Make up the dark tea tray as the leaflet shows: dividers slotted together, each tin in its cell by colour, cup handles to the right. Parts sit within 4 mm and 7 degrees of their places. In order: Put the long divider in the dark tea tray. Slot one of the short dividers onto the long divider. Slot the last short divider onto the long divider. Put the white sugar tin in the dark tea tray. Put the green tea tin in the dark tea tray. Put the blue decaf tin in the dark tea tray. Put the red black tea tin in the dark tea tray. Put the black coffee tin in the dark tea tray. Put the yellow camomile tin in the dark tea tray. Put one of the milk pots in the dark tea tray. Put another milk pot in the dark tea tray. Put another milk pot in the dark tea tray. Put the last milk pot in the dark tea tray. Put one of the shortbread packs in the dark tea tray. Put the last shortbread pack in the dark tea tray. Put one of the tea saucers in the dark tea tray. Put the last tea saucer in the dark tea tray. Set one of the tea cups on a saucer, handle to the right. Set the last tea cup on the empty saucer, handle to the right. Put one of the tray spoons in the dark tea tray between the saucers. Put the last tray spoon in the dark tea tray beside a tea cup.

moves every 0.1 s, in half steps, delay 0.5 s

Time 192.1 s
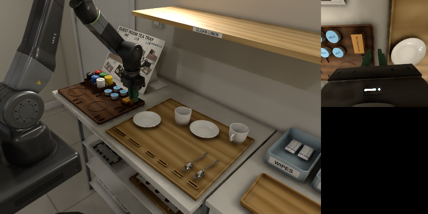C531 R476629491502600509576505435020e432497452

R520490533526472506500
R518490533526472508500
R516492533524472507500
R514494535524472507503
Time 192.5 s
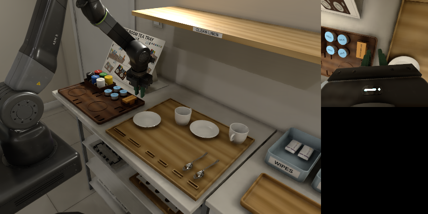C531 R483626497498596529588515454023e436497448

R512494537523474509500
R510494539523474511500
R508496539523472513500
R506498538523472515500
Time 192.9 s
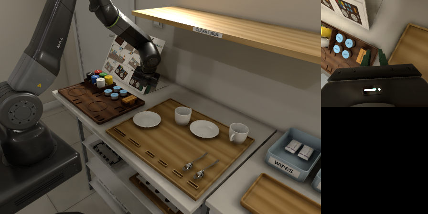C531 R488625505487588545594526477023e444500448

R508498539521474515500
R508498539521474515500
R506498536521472517500
R506496536519472517500
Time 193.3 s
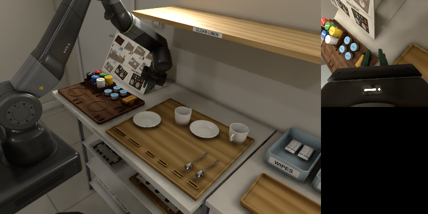C531 R491624513471578555594534502025e453507450

R506496536517474519500
R504496534517474519500
R504498530515476517500
R503498522511482515500
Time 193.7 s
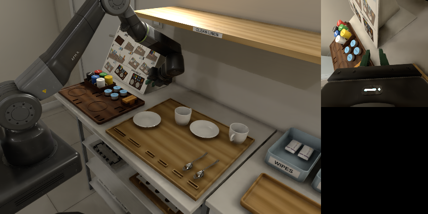C531 R493623522451565558587542527026e463519455

R501498514505490510500
hold
hold
hold
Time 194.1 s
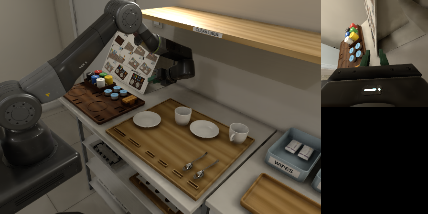C531 R494623529433551554574547547026e472534461

R496500500
R488504507
R477510513
R471514516502500500500
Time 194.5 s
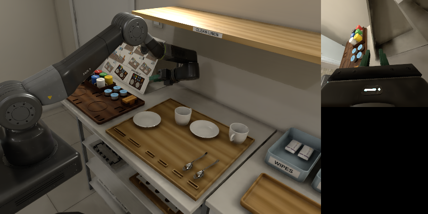C531 R495623533423541549564550559026e475543464

R471514516
R475512515
R479508511
R488504505
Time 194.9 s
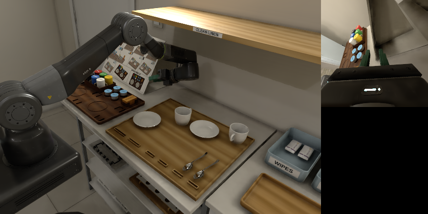C531 R494623534423541549564550558026e475543464

hold
hold
R498498498500500500474
hold
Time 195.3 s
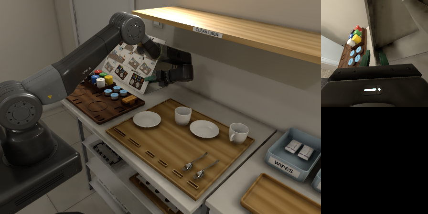C531 R489626537423540549564550559026e473543467

hold
hold
hold
hold
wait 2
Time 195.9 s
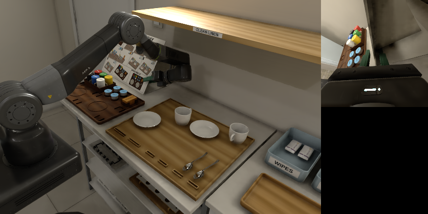C531 R487627538423540549564550559026e472543468

R504498492
R511498487
R519498477
R524500471
R528500468
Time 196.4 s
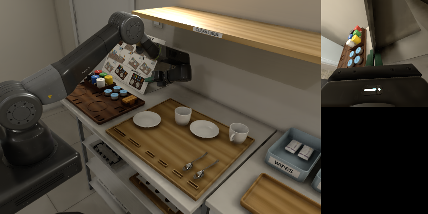C531 R487627538423540549564550559003e472543468

R528500468
R528500468
R528500468
R528500466
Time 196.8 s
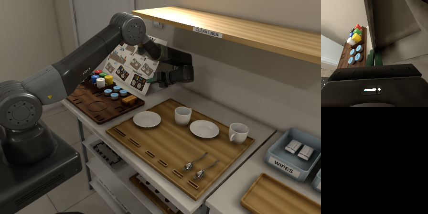C531 R491627535423540549564550559003e474544466

R528500468
R526500469
R521500475
R515500479
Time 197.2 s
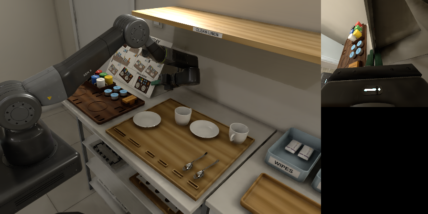C531 R496627529423540549564550559003e477545462

R511500483
R507500490
hold
hold
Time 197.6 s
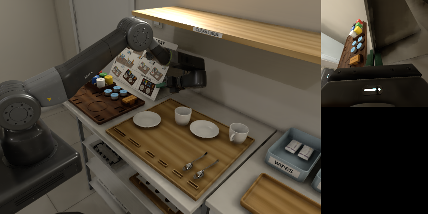C531 R503627521423540549564550559003e480546459

R498500500500500500519
hold
hold
hold
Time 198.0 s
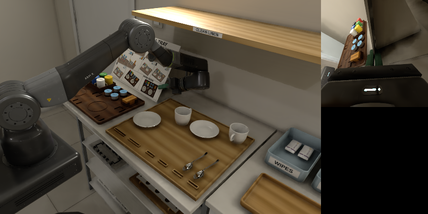C531 R505627519423540549564550559003e482547457

R500496498
R515486491
R529476484
R537470478
R534468474498502500500
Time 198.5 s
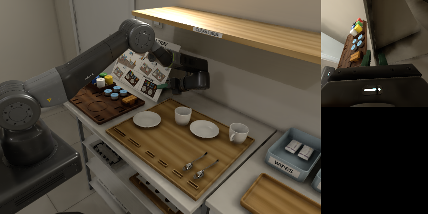C531 R506627519423540549564550559022e482547457

R510472463490508497500
R487474453480514495500
R471476444474520496500
R468480436470522498497
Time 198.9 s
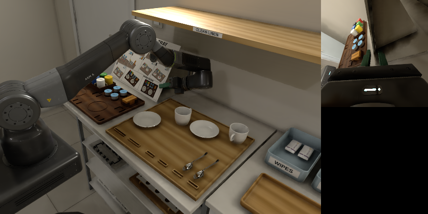C531 R508625517423540549564550559022e483547455

R472486428468520500500
R478492425468520502500
R484500423470520504500
R491504419470520506500
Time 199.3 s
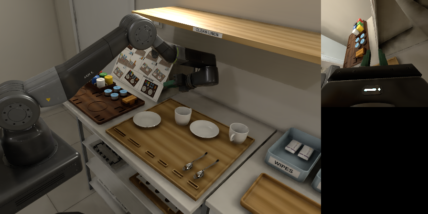C531 R512619509426545550568553551022e482539450

R493508419469520508500
R495512420471522512497
R499518422473522514500
R503522422473520516500
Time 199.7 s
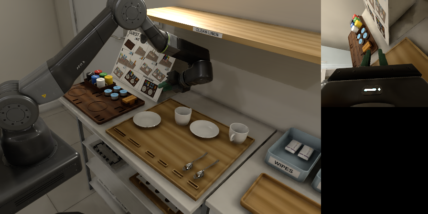C531 R507616496434555551574561529022e475523442

R504526424475520519500
R506532428477520519500
R506536438479518519500
R503538452485516517497
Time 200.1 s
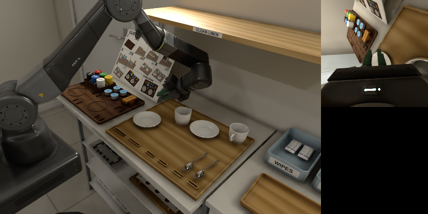C531 R505618476439563547571570499016e474517434

R497542476491508510497
R490542495496502502497
R492526504
R494508500
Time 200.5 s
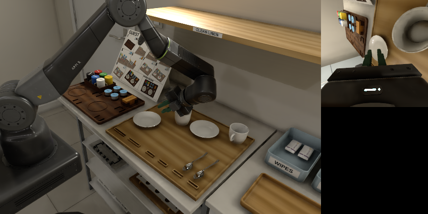C531 R507624460437563545559577474016e478520427

hold
R498498500
hold
hold
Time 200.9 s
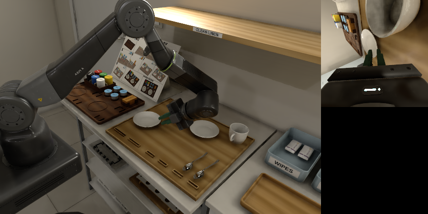C531 R507633454435562545550579464013e483526425

hold
hold
hold
R496498502
hold
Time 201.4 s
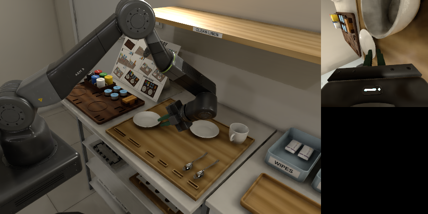C531 R507635454436562545551579464013e484526425

hold
hold
R490508505
R481516511502500500500
R479518513
R481514511
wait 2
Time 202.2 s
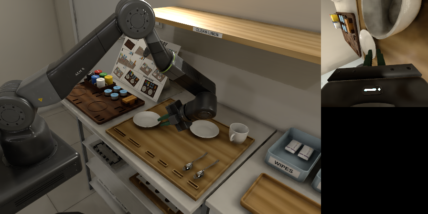C531 R506634454436562545551579464013e484526425

R498498500
R498498500500502500487
hold
R496498500500500500500
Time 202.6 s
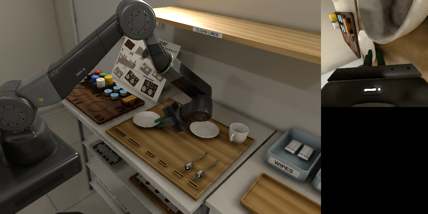C531 R503638456435561546550579465013e484527427

hold
hold
hold
hold
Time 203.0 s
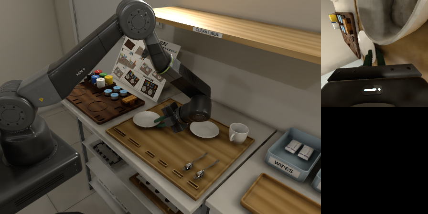C531 R503638457436561546550579465013e484527427

hold
R498484500502500502500
R498470500504500506500
R498462498506500508500
R498466498506500508500
R498478500
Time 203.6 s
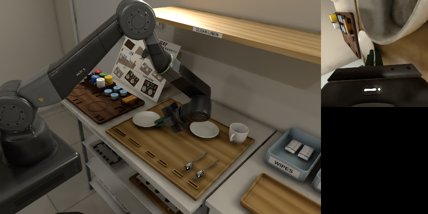C531 R503638457436561546550579465004e484527427

R498492502502500502500
hold
hold
R488476505
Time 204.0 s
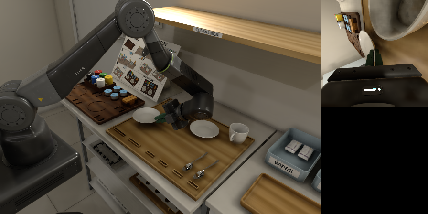C531 R503633457433558547547582467004e483526426

R473456514
R448454533
R425464548
R415476555
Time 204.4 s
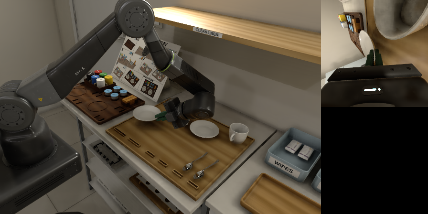C531 R503631457432555548545583468004e483525426

R413486555
R411492555502502500500
R411494557
R411494557
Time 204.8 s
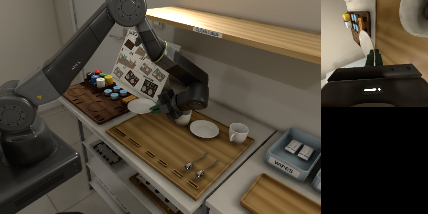C531 R495623462432555548545583468004e477519427

R413494557
R413494555500502502500
R413494555
R411494557
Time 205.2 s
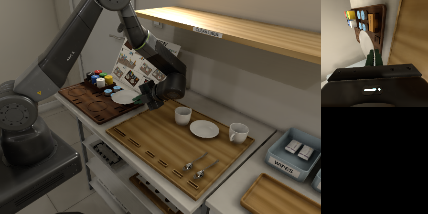C531 R476621474433555549545583468004e467510434

R411494557
R411494557
R413494557500502500500
R413496557
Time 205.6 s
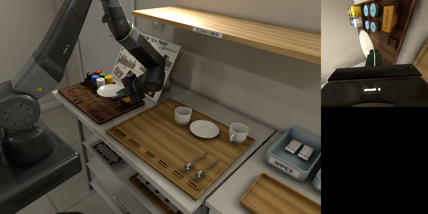C531 R457620487433555550544583467004e456505441

R413500555
R415508555
R417520553502502500500
R425540548
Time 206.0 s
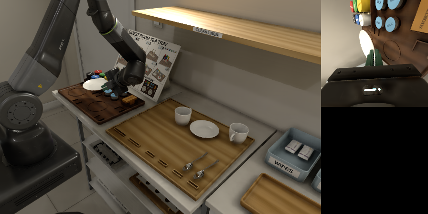C531 R438619500433555550544583467004e445501448

R438556540
R462558526
R483550511
R494528502
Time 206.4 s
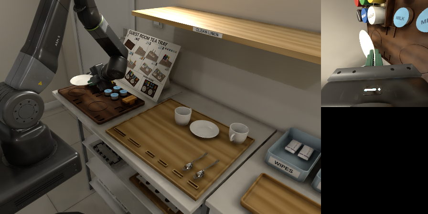C531 R419621512434556550544583466004e434500456

R498508500
hold
hold
hold
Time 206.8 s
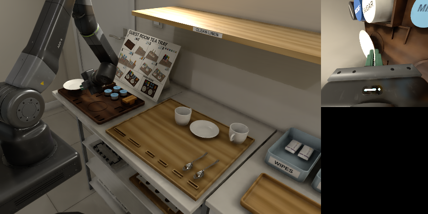C531 R408631520434556551544583466004e431507468

hold
R502498498
hold
R502498498
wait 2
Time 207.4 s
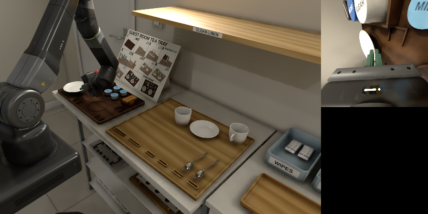C531 R407635520434555551544583466004e432510471

R502504498498500504500
R506510498496498506500
R506514498
R500516496498500502510
R498512498500500500500
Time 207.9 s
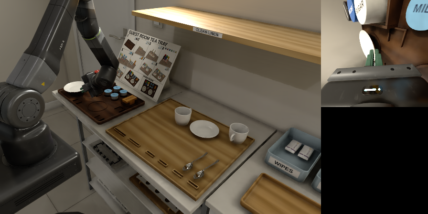C531 R407635520434555551544583466004e432511471

hold
hold
hold
hold
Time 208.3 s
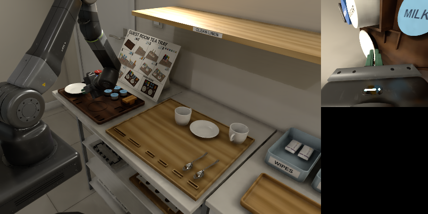C531 R408638520432555549542584465004e434513473

R517484487498502500500
R536468474498506498500
R560462459496510496500
R579470449494514496500
R591480443494516496500
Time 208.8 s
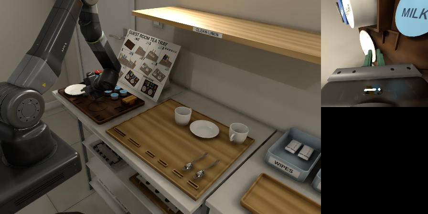C531 R408638520432555549542584465013e435514474

R596490439494514496500
R596494439496514496500
R596494439496514496500
R596494439496514496500
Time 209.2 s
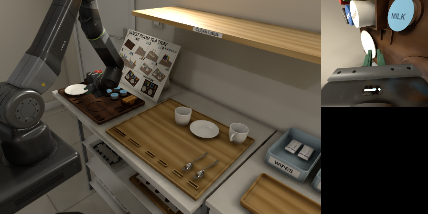C531 R416633515435556551542582462014e437509467

R596494441496516496500
R596496441496516496500
R596496441498516496500
R596494441498516496500
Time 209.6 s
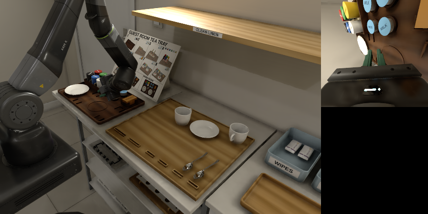C531 R437630503443560556539580454014e446505454

R596494441498514498500
R596494441498514498500
R596494441498516498500
R594494441498516498500
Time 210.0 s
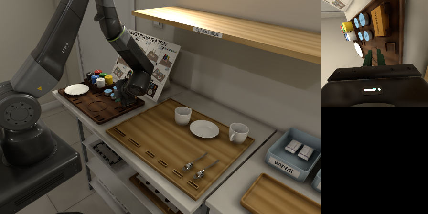C531 R458629490451563560536577448014e454504442

R594494441500516496500
R595494443500516496500
R596494441500516498500
R594494441500516498500
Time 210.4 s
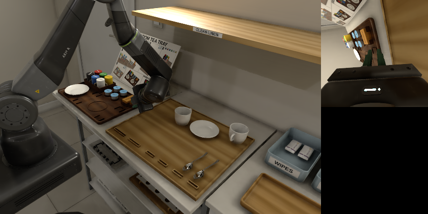C531 R479628477459565565531576443014e462505431

R594494441502516498500
R593496443502516498500
R593502443502516498500
R593508443502516498500
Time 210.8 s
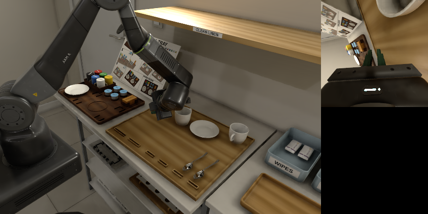C531 R501627464468565569525576439014e469508421

R594512441502516500500
R593516443504516498500
R587522447504516498500
R567528458504514500500
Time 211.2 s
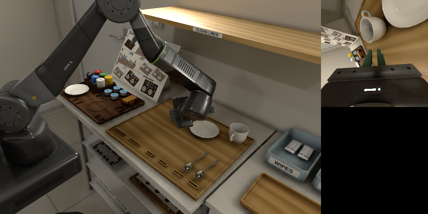C531 R522626451477565573518576438014e477514412

R542528472504512500500
R519518489502508498500
R504504496
R498498500
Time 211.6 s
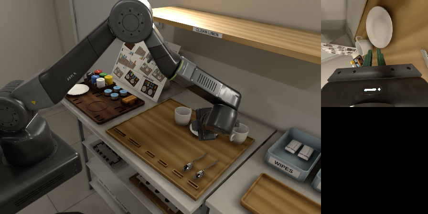C531 R543629438486563576511577438014e485525404

hold
hold
hold
R496496502
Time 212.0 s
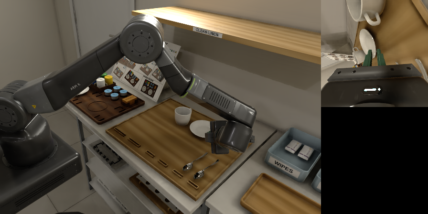C531 R554635432492561579506579439014e491533399

R494496502
hold
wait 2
R497508510
R497516520500502500500
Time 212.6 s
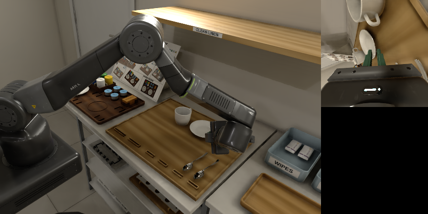C531 R554635432493561579506579439014e491533399

R497516522
R495512518
R495508510
R498502504
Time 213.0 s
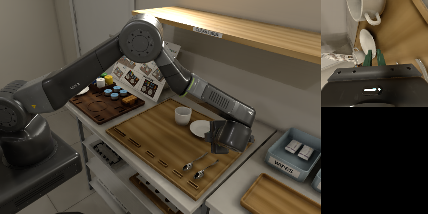C531 R554635432493561579506579439014e491533399

hold
R496498500500500500486
R496498500
hold
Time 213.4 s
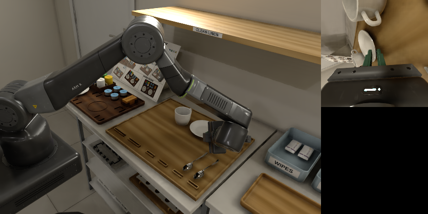C531 R553638436493561579505579439014e492534401

hold
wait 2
R498498500
hold
hold
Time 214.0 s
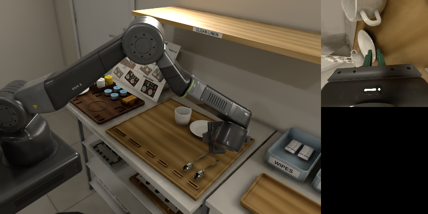C531 R553638436493561579505579439014e492535401

R498484500502500500500
R498468500508500500500
R496460500510500499500
R496466498510500499500
R498478500
hold
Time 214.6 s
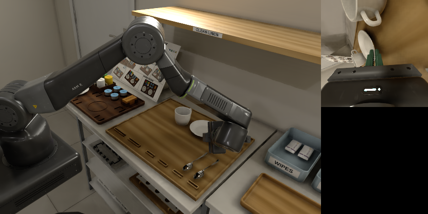C531 R553638437493561579505579439004e492535401

R498496500
R498498498502500500500
hold
R494496496
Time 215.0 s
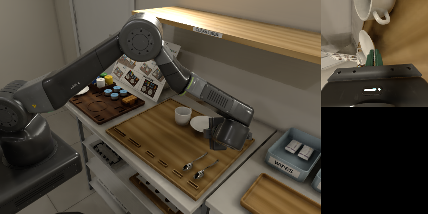C531 R553632436493557582505582443004e490532400

R483484479
R471474456
R457466439
R443464439500498500500
